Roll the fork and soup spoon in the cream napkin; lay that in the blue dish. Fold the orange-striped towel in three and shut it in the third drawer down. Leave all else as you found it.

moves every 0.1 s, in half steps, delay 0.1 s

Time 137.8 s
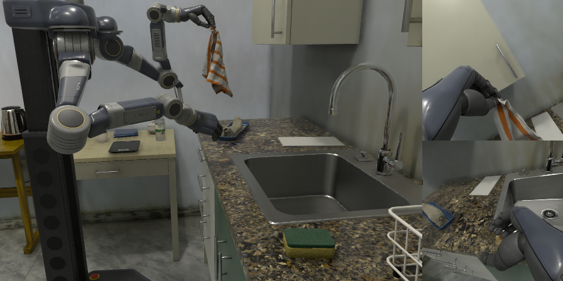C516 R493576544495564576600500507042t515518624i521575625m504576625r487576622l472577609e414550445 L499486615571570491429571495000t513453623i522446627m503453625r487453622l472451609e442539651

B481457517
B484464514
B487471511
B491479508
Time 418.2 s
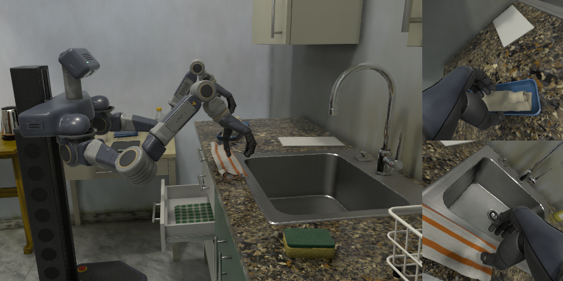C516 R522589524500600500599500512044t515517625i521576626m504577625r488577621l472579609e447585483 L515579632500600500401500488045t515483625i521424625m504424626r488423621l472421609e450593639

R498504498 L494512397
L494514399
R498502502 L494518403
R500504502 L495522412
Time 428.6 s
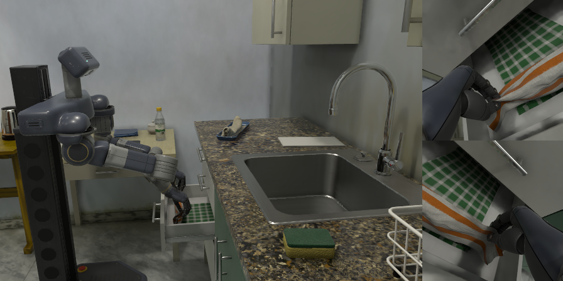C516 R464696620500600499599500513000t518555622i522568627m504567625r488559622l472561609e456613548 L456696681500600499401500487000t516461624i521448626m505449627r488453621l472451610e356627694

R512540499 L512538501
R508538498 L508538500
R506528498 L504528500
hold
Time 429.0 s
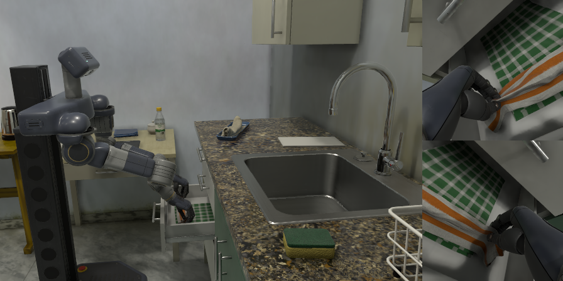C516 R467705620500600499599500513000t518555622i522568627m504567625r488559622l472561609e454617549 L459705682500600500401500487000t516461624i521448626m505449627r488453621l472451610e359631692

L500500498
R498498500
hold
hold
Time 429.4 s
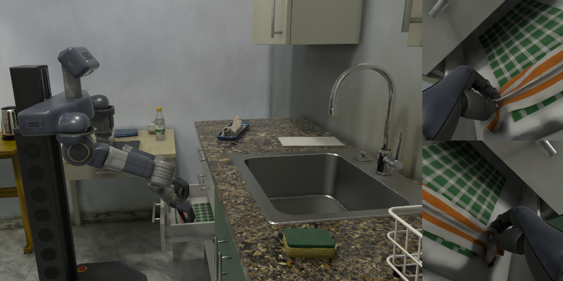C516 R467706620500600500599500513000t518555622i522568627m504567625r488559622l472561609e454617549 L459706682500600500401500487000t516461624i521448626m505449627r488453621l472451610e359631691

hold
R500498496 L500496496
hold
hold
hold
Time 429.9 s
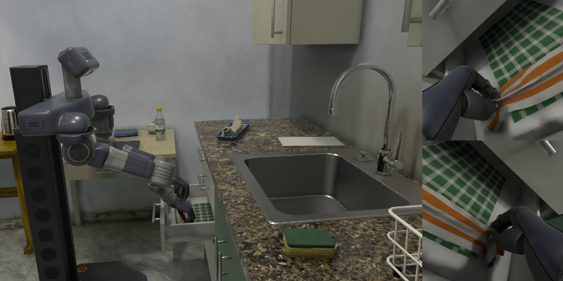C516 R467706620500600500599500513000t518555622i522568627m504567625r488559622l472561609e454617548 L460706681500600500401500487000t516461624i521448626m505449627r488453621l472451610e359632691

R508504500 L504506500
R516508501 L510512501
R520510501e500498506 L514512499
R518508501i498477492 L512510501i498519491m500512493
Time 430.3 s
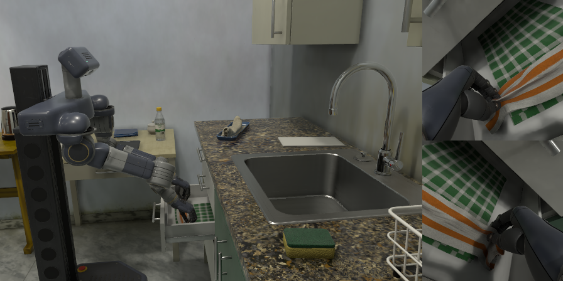C516 R470708620500600500599500513000t518555622i522568627m504567625r488559622l472561609e454618549 L462708681500600500401500487000t516461624i521448626m505449627r488453621l472451610e362633691

R510502501t500512493i498483495m500495498r500504500l500504500 L506506500t502478490i499510495m499504496r499494501l499495500
Rt498486501i499496498m500501499r500510500l500509500 L502502500t500501498i500490500m498491498r499486501l498484501
R500498498t498468503i500504499m500506500r500512500l500509500 Lt499517500i499485500m498477501r499477501l499478500
Rt499470501i500507499m501508500r500510500l500510500 Lt499521501i499481500m500481500r501483500
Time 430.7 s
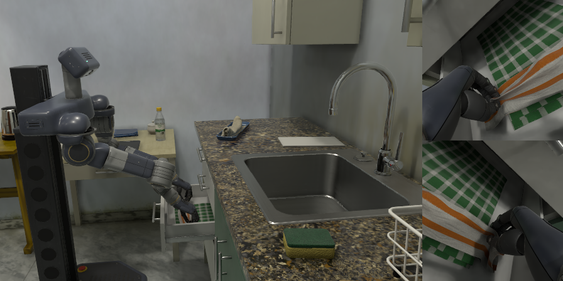C516 R472708620500600500599500513011t516541624i521566625m504568625r488568622l473569610e454617549 L463709682500600500401500487010t516464623i521440625m504438626r487439622l470436610e363633691

Rt499476500 Lm500487499r501491499
Rt499491500m500502500 Lt500507501i500493500m500497499r500494499l502494499
Lt500501500
Lr500497500
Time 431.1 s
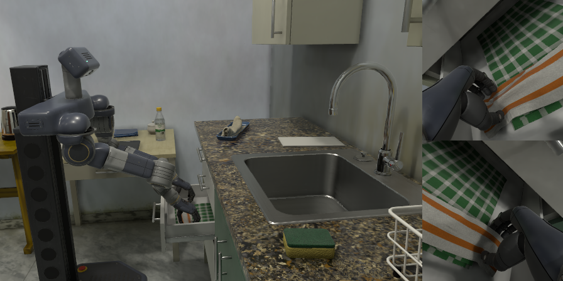C516 R472708620500600500599500513039t515520624i521574625m504574625r488574622l473576610e454617549 L463709682500600500401500487039t515480625i521427626m504426625r487427622l472425609e363633691

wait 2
R500498500 L500498498
hold
L502498500
R500498498
hold
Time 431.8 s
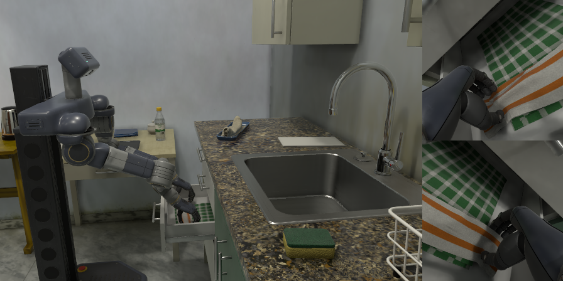C516 R472708620500600500599500513039t515520625i521574625m504574625r488574622l473576610e454617549 L463709682500600500401500487038t515479624i521426626m504426625r488426622l473425609e364633691

R500498500 L500498500
R500498500 L502498500
hold
R502498498
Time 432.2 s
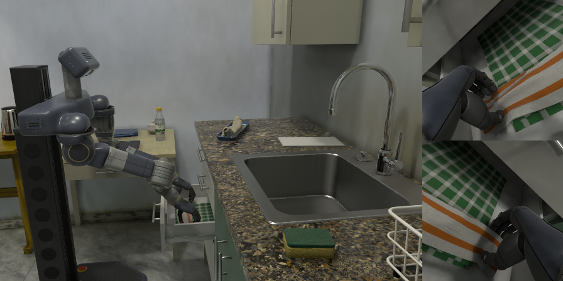C516 R472708620500600500599500513039t515520625i521574625m504574625r488574622l473576610e454617549 L464709682500600500401500487038t515479624i521426626m504426625r488426622l473425609e364633691

L500498498
L502498498
R500494500 L502494498
R500478500 L500476500
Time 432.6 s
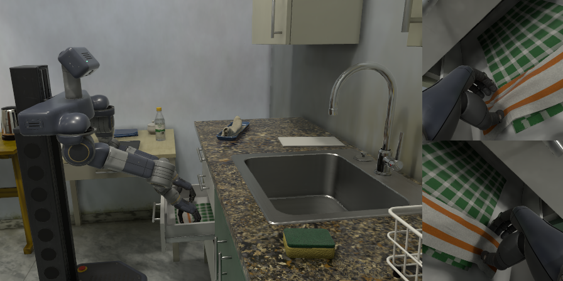C516 R473707621500600500599500513039t515520625i521574625m504574625r488574622l473576610e454617549 L464709682500600500401500487038t515479624i521426626m504426625r488426622l473425609e364633691

R498460498 L498458500
R496448498e515472489 L496446498
R490444497e515468491 L492442496
R484436497e515466489 L484432497
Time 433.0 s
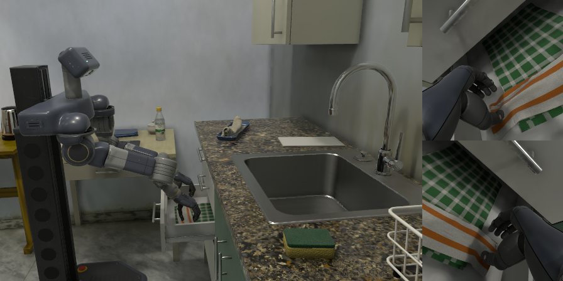C516 R472697620500600500599500513039t515520625i521574625m504574625r488574622l473576610e457612547 L463698682500600500401500487038t515479624i521426626m504426625r488426622l473425609e362629694

R474426497e515464489 L476424497
R470422494e515464489 L472420494
R470424494e512464493 L470420494e475458519
R470424494e510464495 L472420494e475454519
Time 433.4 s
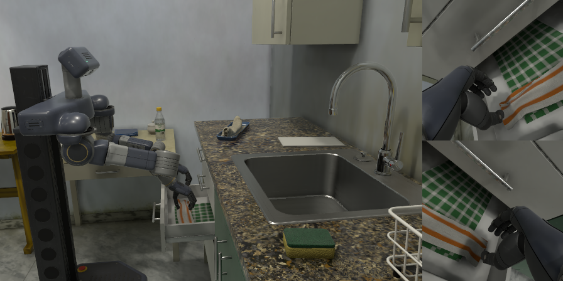C516 R466681620501600500599499513039t515520625i521574625m504574625r488574622l473576610e460604545 L458681681500600500401500487038t515479624i521426626m504426625r488426622l473425609e356621697

R470428494e508466496 L474426497e479458515
R482456497 L482456495
R494486498 L494484498
L500498498
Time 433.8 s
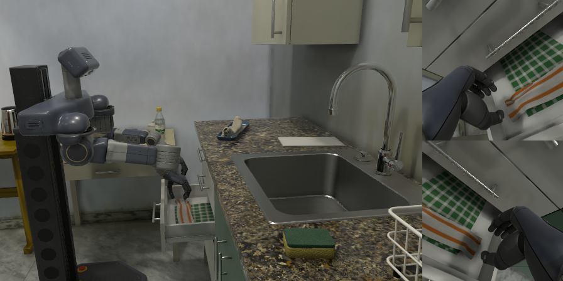C516 R462671619501600500599500513039t515520625i521574625m504574625r488574622l473576610e461599544 L454671681500600500401500487038t515479624i521426626m504426625r488426622l473425609e353616699

hold
hold
hold
R479498509506500496500t500507500i500496500m500496500r500495500l500496500 L496462498
R461498520512498493500 L492426498
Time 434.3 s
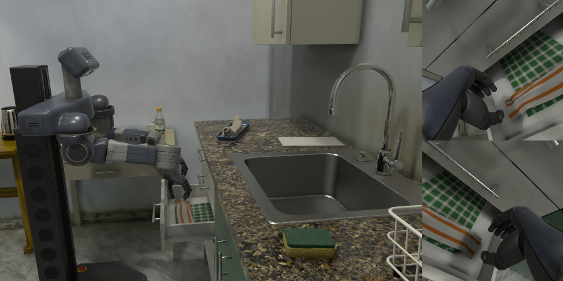C516 R462671619501600500599499512038t515520625i521574625m504574625r488574622l473575610e461600545 L454671681500600500401500487038t515479624i521426626m504426625r488426622l473425609e352614700

R455498521515498489500t500507499i500496500m500496500r500495500l500496500 L490414497
R455500521515500489500t500506499i500496500m500496500r500495500l500496500e490512529 L490416497e501450516
R455500521515500491500t500504500i500496500m500496500r500495500l500495500e488510531 L492414498e503450516
R459500520513500491500i500496500m500496500r500495500l500495500 L492420498e503454512
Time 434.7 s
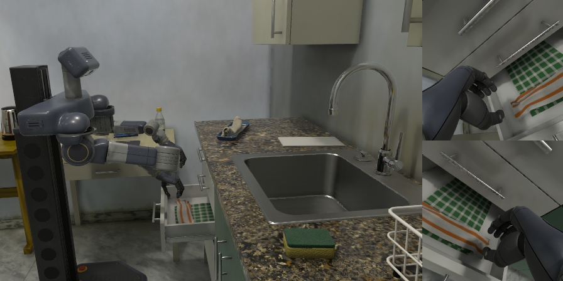C516 R453671625508599511599490513023t515529624i521568625m504568625r488566622l473570610e458603551 L453652681500600500401500487038t515479624i521426626m504426625r488426622l473425609e352604703

R473500510508500494500t500502500i500496500m500496500r500495500l500494500 L494452496e502472508
Rt500504500i500496500m500496500r500495500l500494500 L498484496
Rt500504500i500496500m500495500r500495500l500494500
Rt500504500i500496500m500495500r500495500l500494500
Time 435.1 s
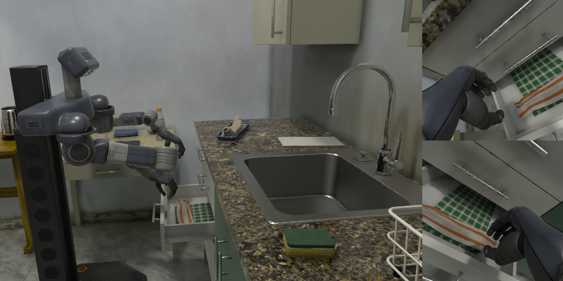C516 R448671627511598516598487512015t515533624i521563625m504563625r488560622l473562610e457604553 L452643680500600500401500487038t515479624i521426626m504426625r488426622l473425609e352600704

R500498500t500504500i500496500m500495500r500495500l500494500 L498498500
Rt500504500i500495500m500495500r500495500l500494500
R478500503t500504500i500495500m500495500r500495500
R435502510502498502500t500504500i500495500m500495500
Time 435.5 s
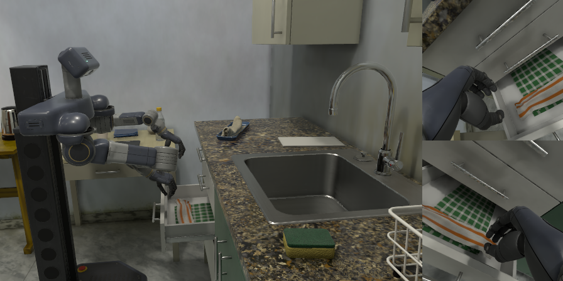C516 R448671627511598516598487512004t515537624i521557625m504556625r488554622l472555610e457605554 L452643680500600500401500487038t515479624i521426626m504426625r488426622l473425609e352600704

R403502518506498504500t500504500i500495500m500495500e471524552
R393504520506500504500t500502500i500497500m500499500e462522564
R397514520506500504500t500509497i499495498m500498499e454530561
R405532519506498502500t502520492i499489496m501495498e451536555
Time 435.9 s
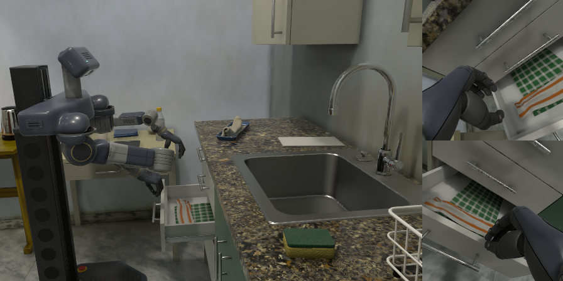C516 R428672632508598519599489513000t515541625i521553626m504552625r488551622l473553610e449610567 L452643680500600500401500487038t515479624i521426626m504426625r488426622l473425609e352600704

R427556514504498500500t503524489i499487494m501493497e451540543
R462584506502500496500t502514495i499491497m500496499e459546524
R490602501502500492500t501503499i499496499m500499500e463548510
R500608498502500492500t500499500i499498499m499500500e464546506
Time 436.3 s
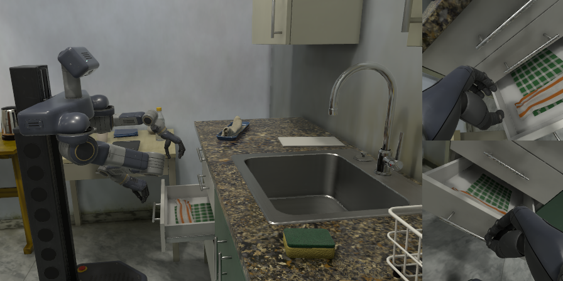C516 R415687635510597522598487513000t515545623i521553626m504550625r488551622l473553610e439620573 L452644680500600500401500487038t515479624i521426626m504426625r488426622l473425609e352600704

R506596498502500494500t500501499i500497499m500499500e468540502
R518574501500500494500e478528497
R530546502e492514494
R536520502e509500490
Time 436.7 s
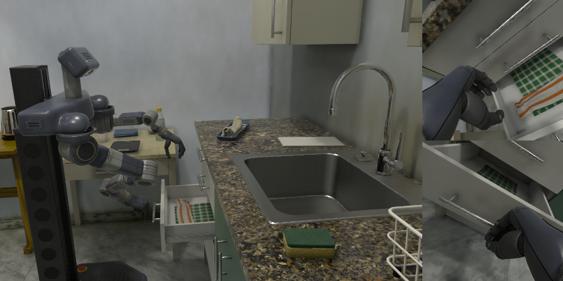C516 R418706635514596522598482513000t515543623i521553626m504550625r488551622l473553610e434627573 L452643680500600500401500487038t515479624i521426626m504426625r488426622l473425609e352600704

R548504505502500498500e519492489
R566498508502500494500e521488487
R576498508500500492500m500502500e521486487
R578498508501500490500e519486489
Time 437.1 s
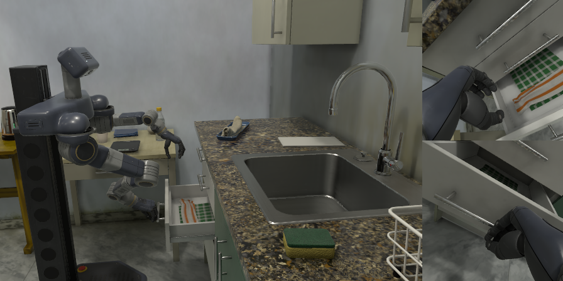C516 R430708636517596523597480513000t515542624i522552626m504549625r488551622l473553610e438624570 L452643680500600500401500487038t515479624i521426626m504426625r488426622l473425609e352600704

R576498508503500490500e519488487
R576498508503500490500e515490491
R574498508501500490500e512490493
R576498508501500490500e510492495
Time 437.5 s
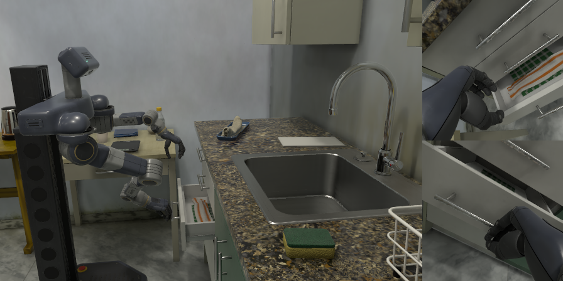C516 R447708639524594524595472512000t515543624i522552626m504550625r488551622l473553610e441622568 L452643680500600500401500487038t515479624i521426626m504426625r488426622l473425609e352600704

R576498508503500490500e508494494
R574498508502500492500e506494496
R564500506500500494500e504496498
R548498505e502498498
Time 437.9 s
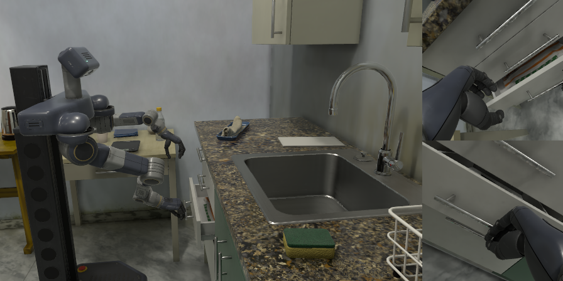C516 R464708641530592525593466512000t515543624i522552626m504550625r488551622l473553610e443621567 L452643680500600500401500487038t515479624i521426626m504426625r488426622l473425609e352600704

R536498504e502498498
R534498504e502498498
R534498502e502498500
R534498504
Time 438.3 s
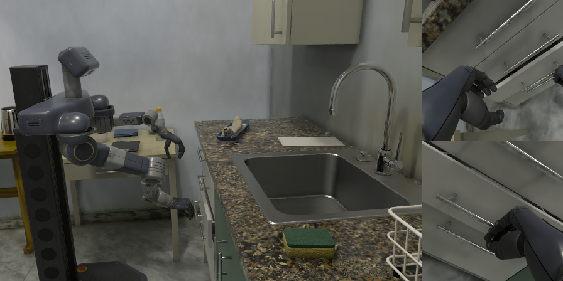C516 R472708642531592524593466512000t515543623i522552626m504550625r488551622l473553610e444620567 L452644680500600500401500487038t515479624i521426626m504426625r488426622l473425609e352600704

R528498502
R514498501
hold
hold
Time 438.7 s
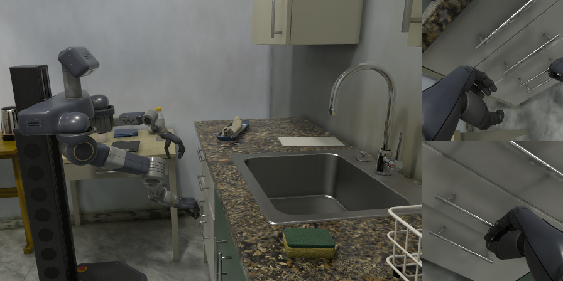C516 R477708643531592524593466512000t515543623i522552626m504550625r488551622l473553610e444620567 L452644680500600500401500487038t515479624i521426626m504426625r488426622l473425609e352600704

hold
R473470478498500504500t501504500i499497499
R446440459495502510500t501500500i499500499m500503500r500503500l499503500e546458465
R439428452493502512500t501491501i500509500m500508500r499511500l500506500e544452466
